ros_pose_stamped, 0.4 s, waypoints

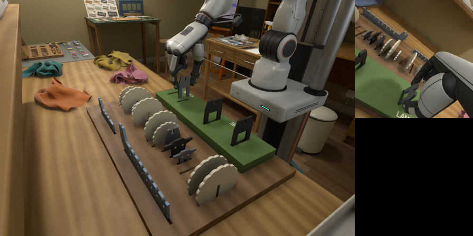R 519 -8 119, 1 0 -100, 100 1 1, 26, tips 21 32 177, 22 96 178, 9 64 89, -15 61 79, -31 60 72. Camera 912 583 405, -45 -72 -52, -86 52 3
pose: {position: {x: 0.5188, y: -0.0081, z: 0.1190}, orientation: {x: 0.704, y: 0.710, z: 0.002, w: 0.002}}
gripper: {position: 0.0260}
thumb: {thumb_x: 0.0211, thumb_y: 0.0324, thumb_z: 0.1766}
index: {index_x: 0.0215, index_y: 0.0957, index_z: 0.1782}
middle: {middle_x: 0.0094, middle_y: 0.0637, middle_z: 0.0886}
ring: {ring_x: -0.0147, ring_y: 0.0611, ring_z: 0.0793}
little: {little_x: -0.0312, little_y: 0.0598, little_z: 0.0719}

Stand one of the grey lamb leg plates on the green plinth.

pose: {position: {x: 0.5191, y: -0.0067, z: 0.1186}, orientation: {x: 0.707, y: 0.707, z: 0.000, w: 0.000}}
gripper: {position: 0.0113}
thumb: {thumb_x: 0.0222, thumb_y: 0.0518, thumb_z: 0.1725}
index: {index_x: 0.0234, index_y: 0.0775, index_z: 0.1738}
middle: {middle_x: 0.0093, middle_y: 0.0642, middle_z: 0.0895}
ring: {ring_x: -0.0150, ring_y: 0.0616, ring_z: 0.0790}
little: {little_x: -0.0302, little_y: 0.0590, little_z: 0.0726}
